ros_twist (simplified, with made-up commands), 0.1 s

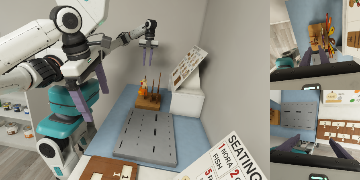R 314 -294 280, 17 25 -95, 3 -97 -25, 128. L 366 374 270, 0 0 -100, 100 6 0, 29. Base. Camera 529 -724 531, -19 90 -39, 97 24 7

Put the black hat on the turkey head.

finished: true
